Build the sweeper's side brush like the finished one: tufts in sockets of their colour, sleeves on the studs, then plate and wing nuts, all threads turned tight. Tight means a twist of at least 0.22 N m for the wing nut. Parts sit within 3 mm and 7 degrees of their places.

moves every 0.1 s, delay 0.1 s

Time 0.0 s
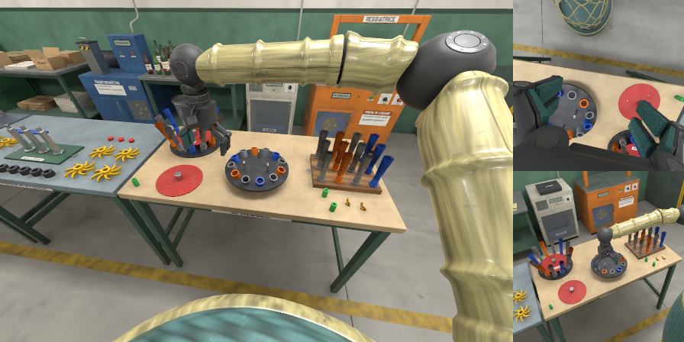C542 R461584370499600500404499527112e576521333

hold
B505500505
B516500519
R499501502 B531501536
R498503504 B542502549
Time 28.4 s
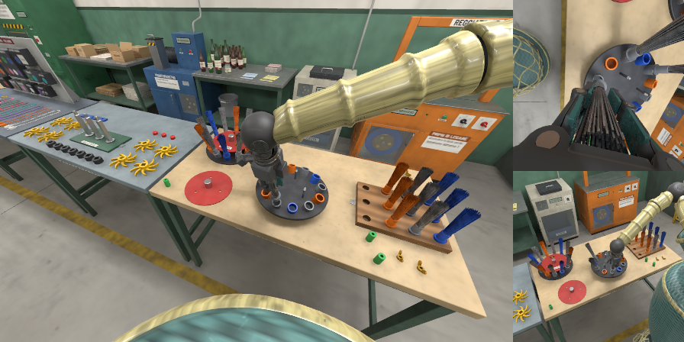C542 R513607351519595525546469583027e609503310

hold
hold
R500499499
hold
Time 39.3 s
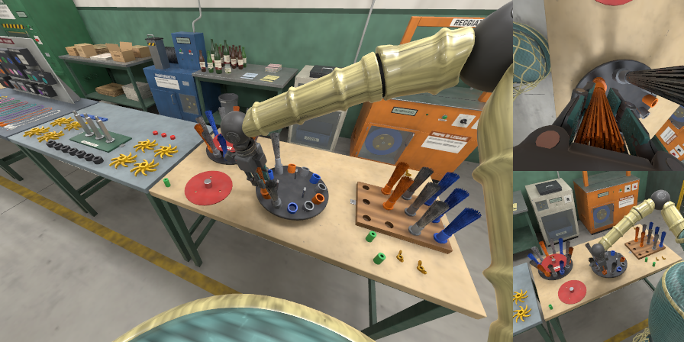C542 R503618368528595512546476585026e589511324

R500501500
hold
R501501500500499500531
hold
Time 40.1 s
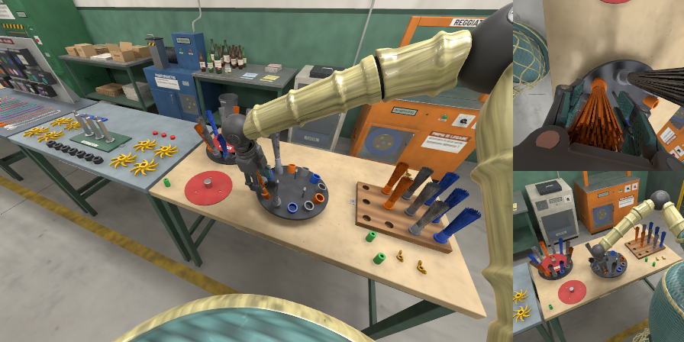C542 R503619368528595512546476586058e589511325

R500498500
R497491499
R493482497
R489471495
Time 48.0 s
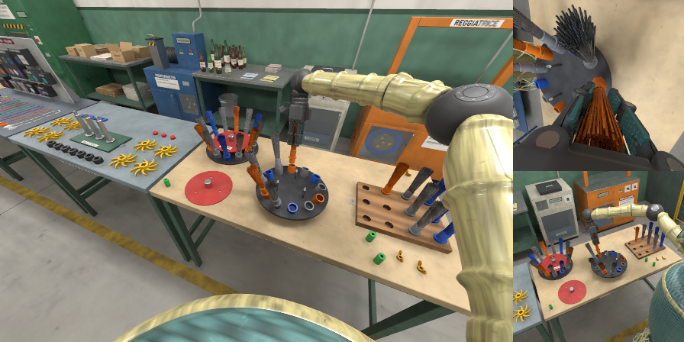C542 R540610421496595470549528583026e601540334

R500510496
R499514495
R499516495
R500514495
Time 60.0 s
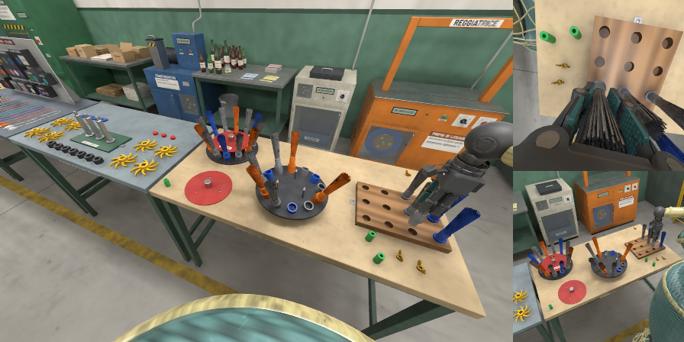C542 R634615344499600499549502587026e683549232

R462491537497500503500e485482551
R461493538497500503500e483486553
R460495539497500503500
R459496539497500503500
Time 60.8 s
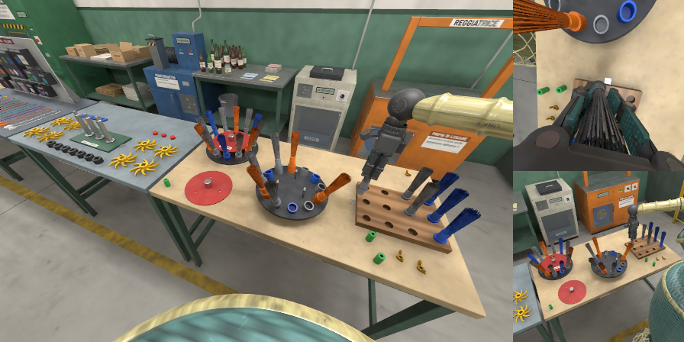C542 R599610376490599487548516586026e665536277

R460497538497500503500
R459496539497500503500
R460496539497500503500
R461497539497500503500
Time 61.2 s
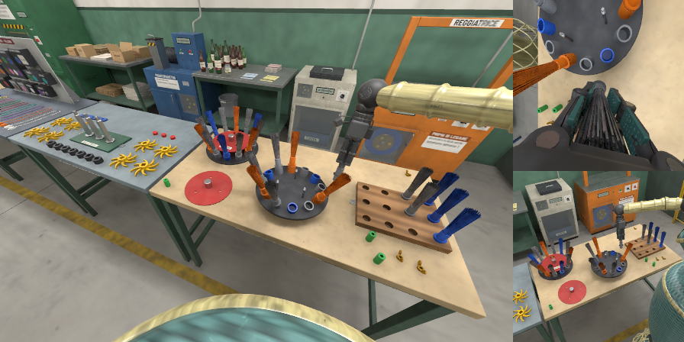C542 R581609393485597480547524585026e650535298

R461498538498501502500
R464499535498501502500
R467500531498500502500
R476501523
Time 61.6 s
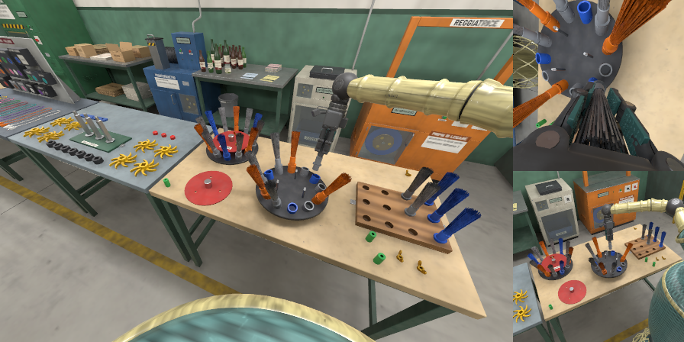C542 R565609409482595476547530583026e633537315

R484503513
R493501505
hold
hold
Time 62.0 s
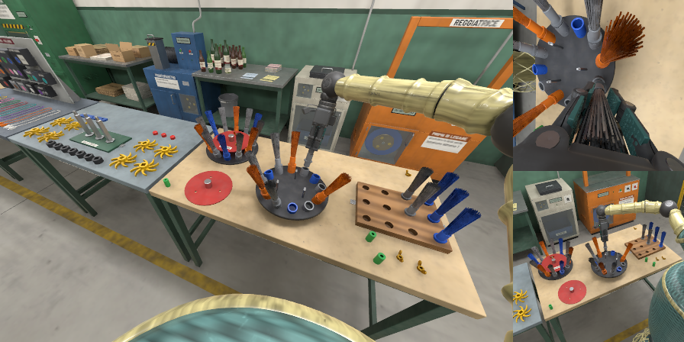C542 R559609414481595476546530583026e625540322

R500500500
hold
hold
R499502498
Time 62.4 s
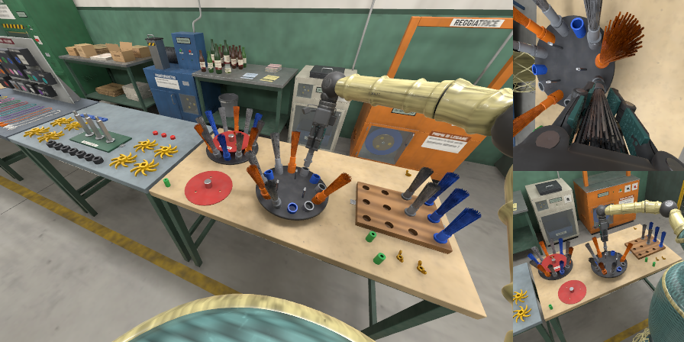C542 R559610414481595476546530583026e625540322

R499506497
R498511496
R497514496
R497515496
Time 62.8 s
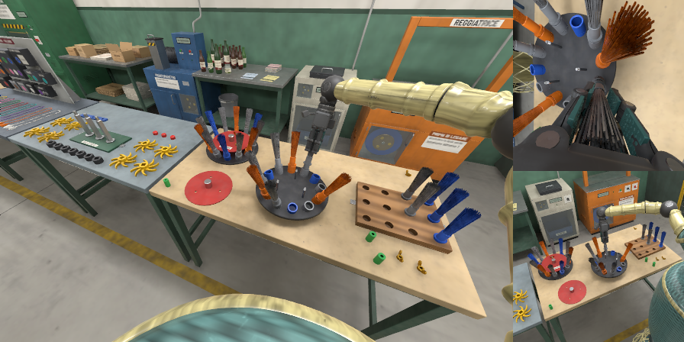C542 R558613413481595476546530583026e625541322

R497514496
R498508497
R499502499
hold
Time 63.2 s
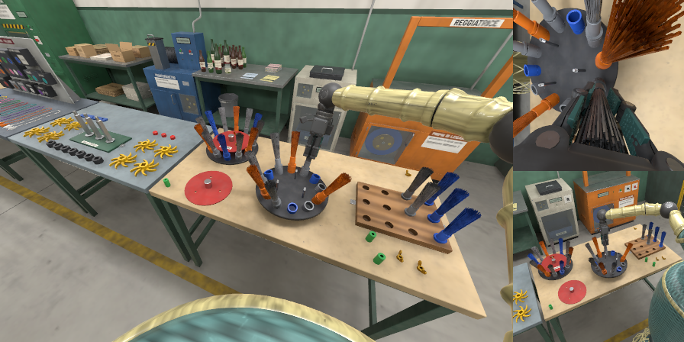C542 R557618412481595476546530583026e626543322

hold
R499500500499500500531
hold
hold
hold
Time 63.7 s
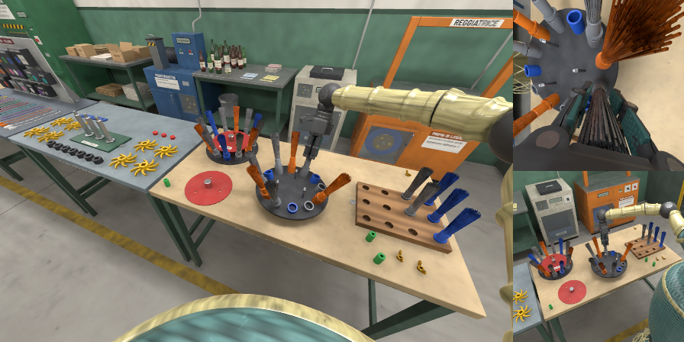C542 R557618412481595475546531583041e626543322

hold
hold
R504497499
R511491498
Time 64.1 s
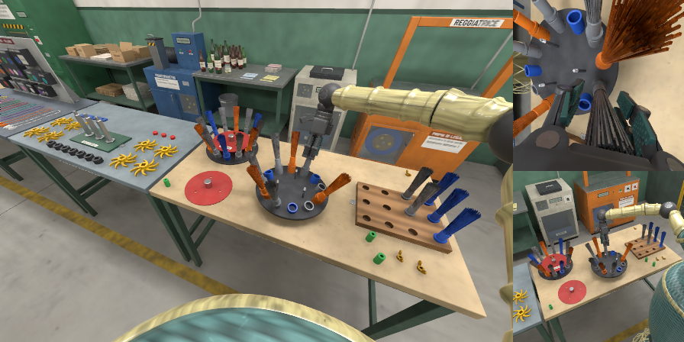C542 R557618412481595475546531583058e626543322

R521483496
R529477494501500500500
R537477489502500499500
R543482483503500498500
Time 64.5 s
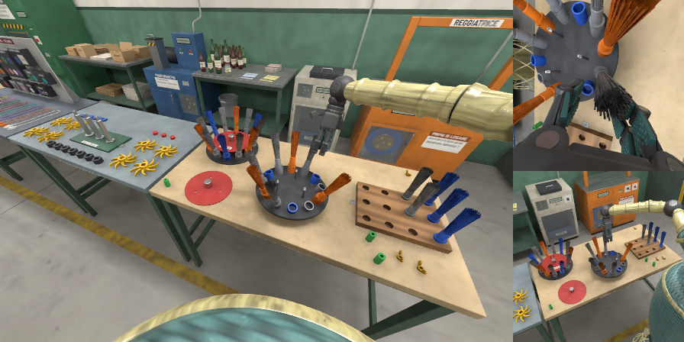C542 R568611410481595476547530583058e631540318

R546491477503500497500
R546501472503500497500
R544508470504500497500
R542511469504500496500
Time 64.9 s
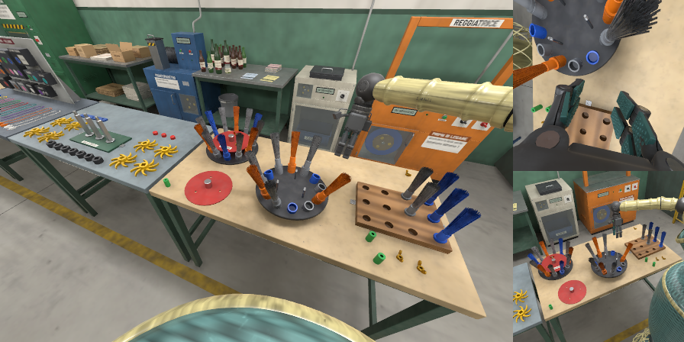C542 R588608400485597482548523585058e645536304

R541510467504500496500
R541509467505500496500
R542506467505500496500e530506456
R542504467504500496500
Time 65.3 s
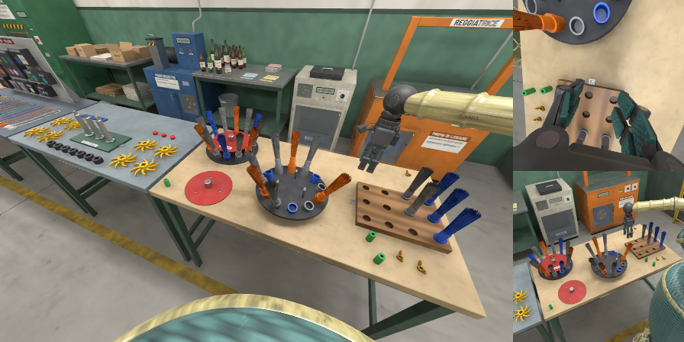C542 R607612386491599490549513586058e660537285

R542503468504500496500
R542502468504500496500
R542506468504500497500
R541511469503500497500
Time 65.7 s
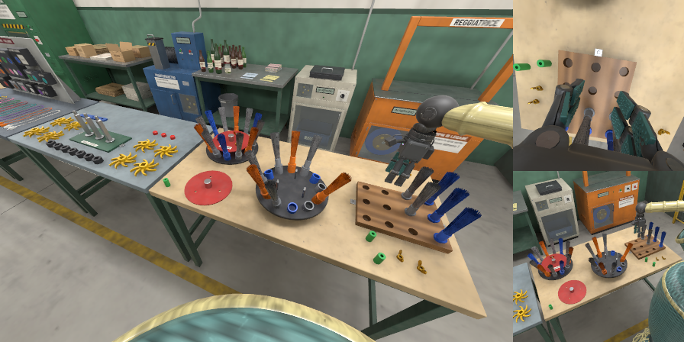C542 R626614372496600497550505587058e672539265

R539519473502500497500
R533526479
R526527484501500499500
R519522488
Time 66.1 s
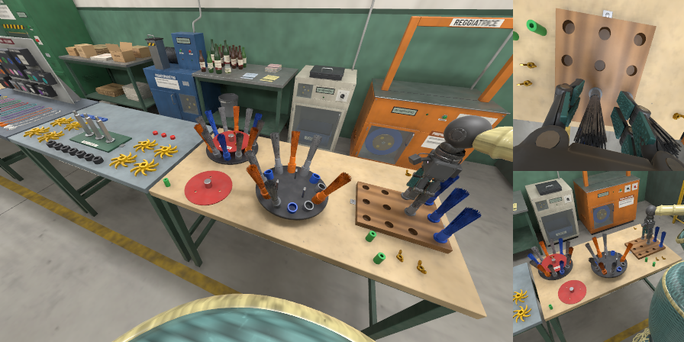C542 R642623361499600500550500587058e679546248

R512513492500500499460
R504506497499500500460
R499502500499500500460
R498500500500500499460
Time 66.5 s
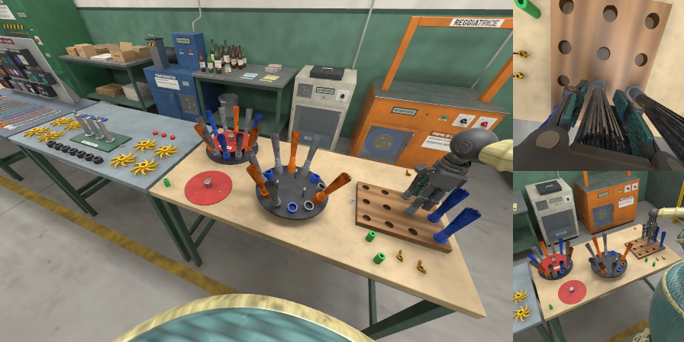C542 R647629358499600500550500587033e681549244

R499500500500500499473
R500499500500500500500
hold
hold
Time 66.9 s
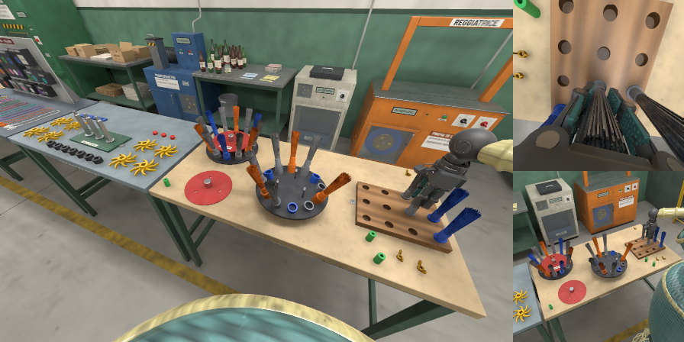C542 R647629358500600500550500587026e681549244

hold
R499491500
R498481500
R497473499500499500500e500496496
R494471497501499500500
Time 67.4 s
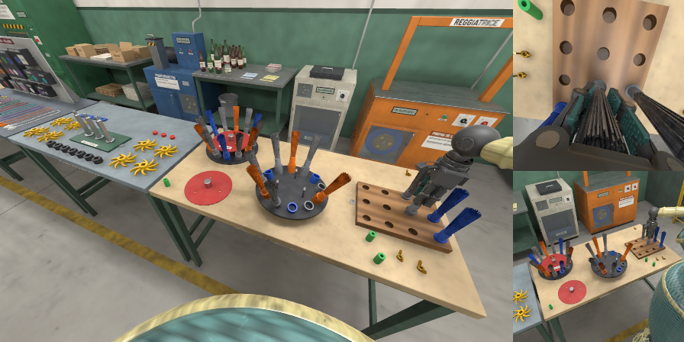C542 R647625358500600500550500587026e681548243

R484474491501498501500
R473480485502496501500
R463485480503494501500
R456489477503493501500
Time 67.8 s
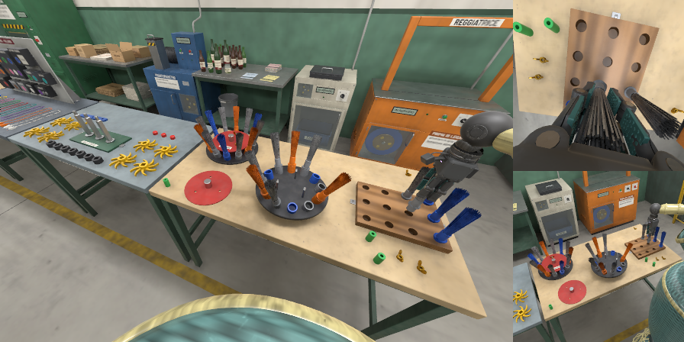C542 R640614354499600503546498589026e681547239

R454492476504493502500
R453496476504492502500
R451497479505491502500
R450497483505492502500
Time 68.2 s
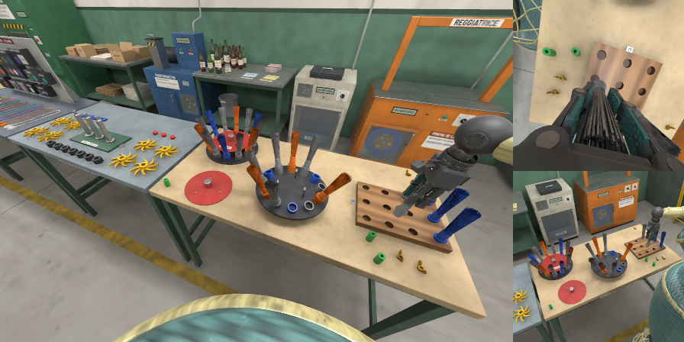C542 R621611344497600509536493593026e682546234

R448497488505491502500e498496508
R447496492505491502500e496493516
R447497497505491501500e493489524
R447497503505491501500
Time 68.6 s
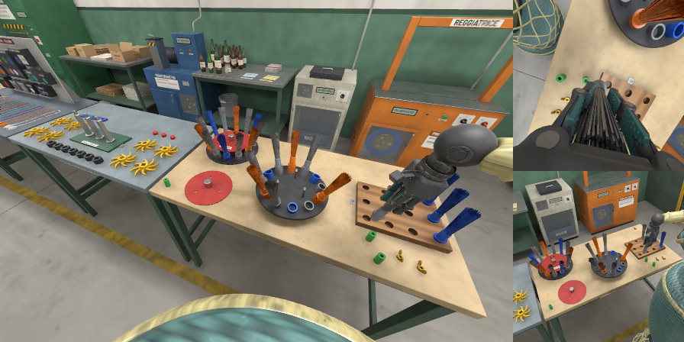C542 R599610338494599516524486596026e681544237

R447497508505491501500
R447496512506492501500
R448497514505493501500
R449498515505493501500e480485544
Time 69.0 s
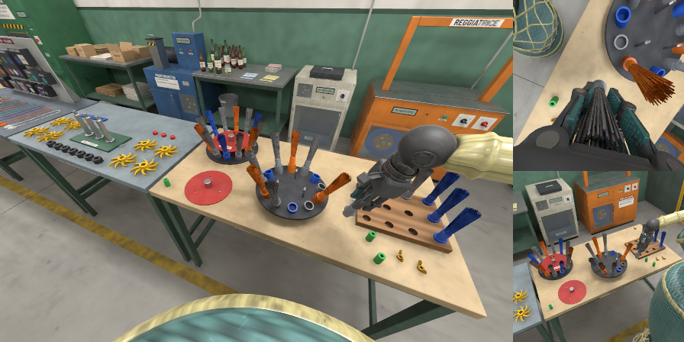C542 R576609340491597523512479597026e675536252

R454499515504494501500
R460500513504495501500
R470502510503496501500
R481503507
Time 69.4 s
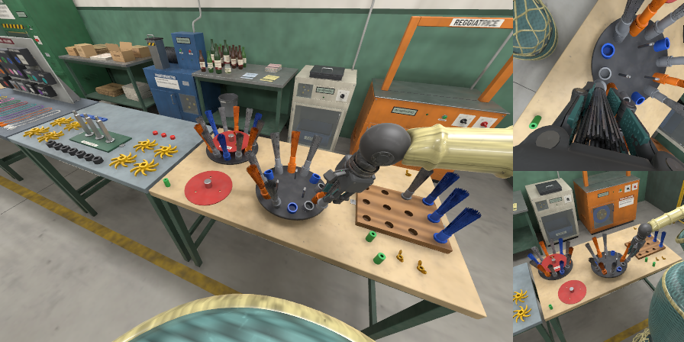C542 R557608345488595527503473596026e666529270

R491502504
hold
R499499500
hold
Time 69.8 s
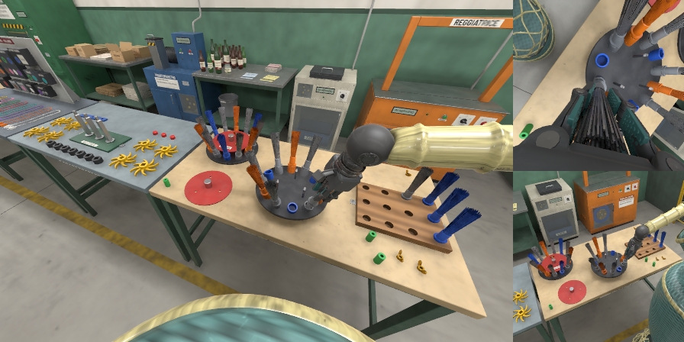C542 R552609347487595528501472596026e663528275

hold
R499503502
R499506503
R499511504
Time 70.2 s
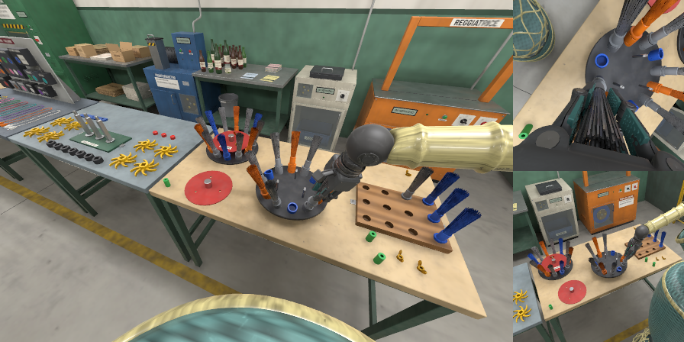C542 R551610348487595528501472596026e662528276

R498514504
R497516504
R498514504
R499508503
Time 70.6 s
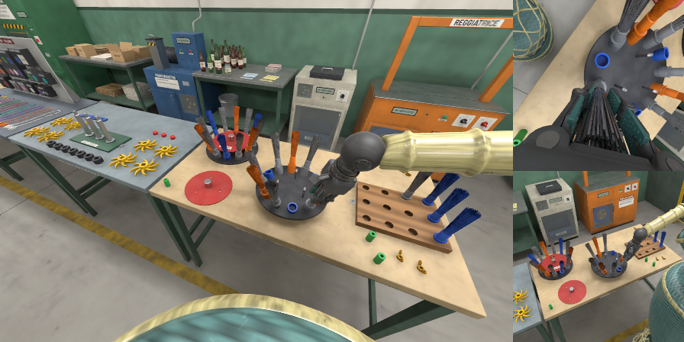C542 R551616349487595528501472596026e661530279

hold
hold
R499501500500500499531
hold
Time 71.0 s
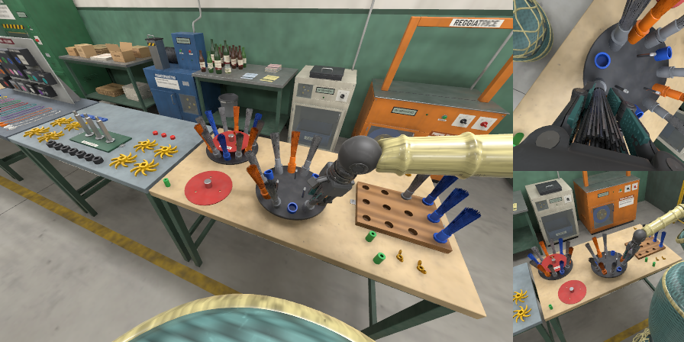C542 R550618350487595528501472596026e661531280

hold
hold
hold
hold
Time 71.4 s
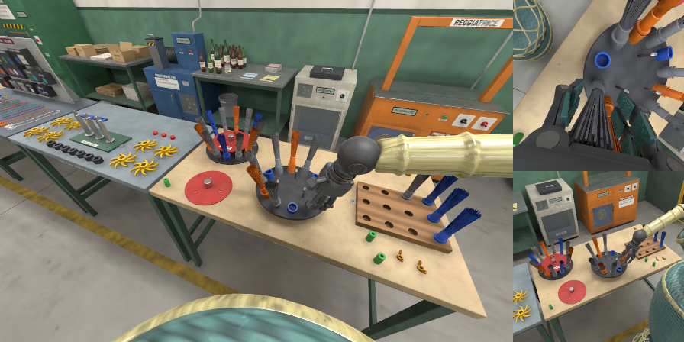C542 R550618350488595528501472596058e661531280

R501495499
R502486495e505499491
R503475491
R505465487
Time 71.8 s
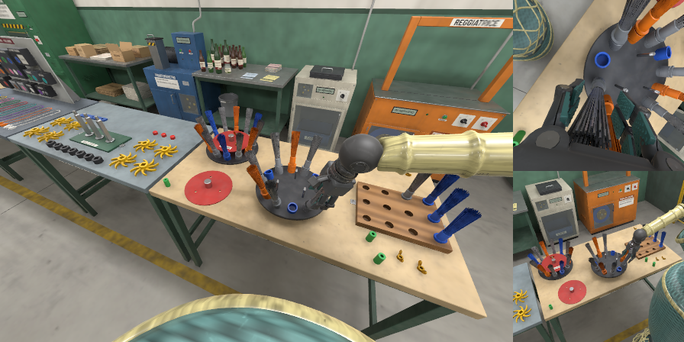C542 R551615349488595528501472596058e662531278

R509457484499501500500
R513453483498502500500
R520457486497502500500
R527466491496502499500
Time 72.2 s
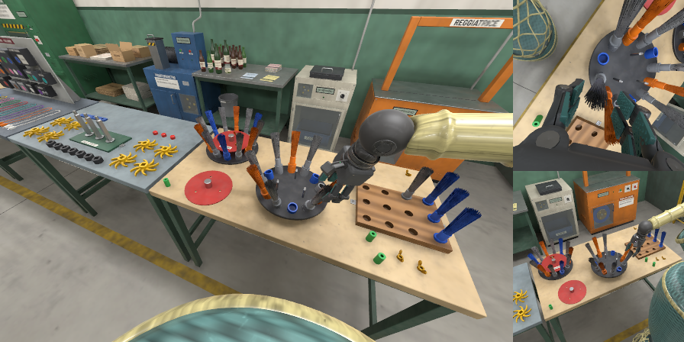C542 R555598343488595528503472596058e665524267

R535479497496503499500e514508473
R543494504496503499500
R547507510495503499500
R547517514495503499500
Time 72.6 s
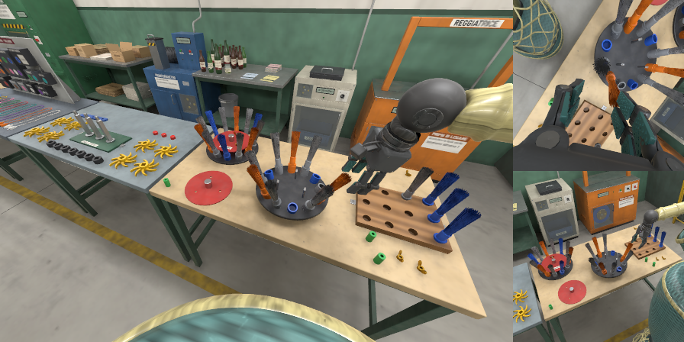C542 R570588341490597523506477597058e672527254

R546522518495504498500
R547523520495504498500
R547521522496504498497
R546519524496504498500
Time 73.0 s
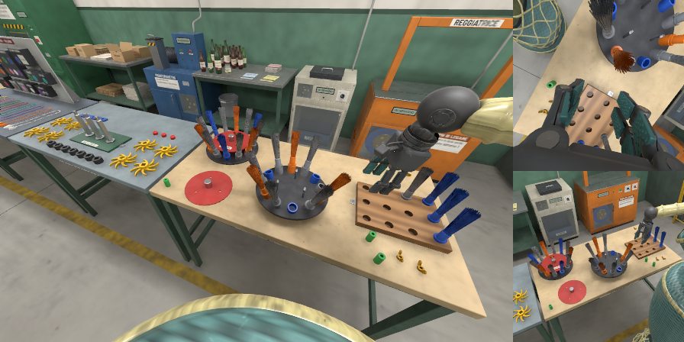C542 R591596349492598516511485598058e676535249

R545517526496504498500
R545516528496504498500e500509510
R544514530496504497500e499509514
R544512532496504497500e496504518
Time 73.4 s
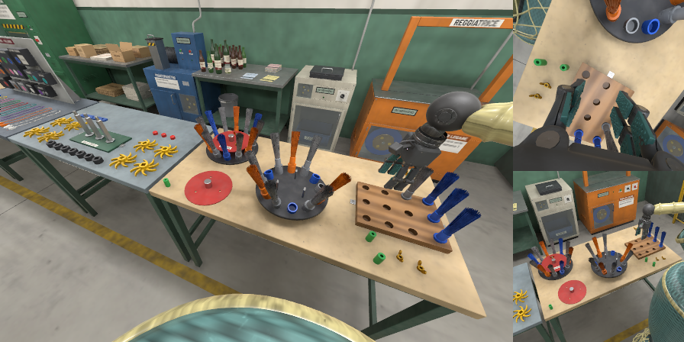C542 R611604360494599510516491598055e677539251

R544512532496504498500
R544514530497504498500
R544518526497503497500
R544523521497503497500
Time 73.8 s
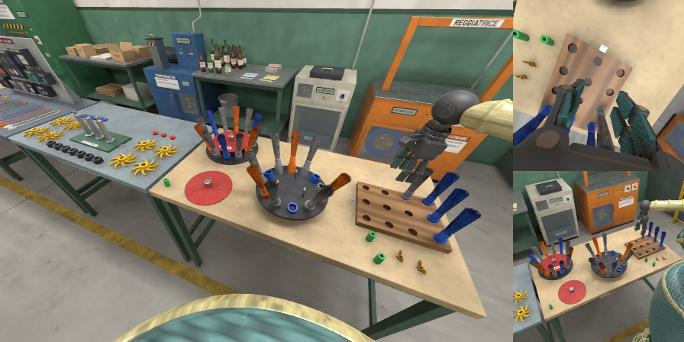C542 R630609374497600504522497598055e675541259

R541528513498503498500
R536532503
R529531496
R522525495500500499500
